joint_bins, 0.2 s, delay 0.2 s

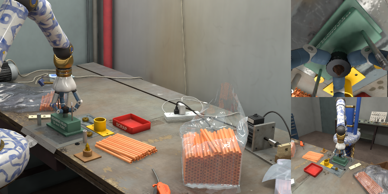R joints -19 35 9 102 -8 44 19, 483 203 73, 0 0 -100, 97 23 0, 26, tips 0 -22 131, 17 10 131, -19 10 131. Torso joints 481. Base. Camera -387 -1312 718, 61 72 -32, 77 -64 2

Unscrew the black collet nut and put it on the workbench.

128 127 128 128 128 129 128 20 128 128 128 128 128 128 128 128 128 128 128 128 128
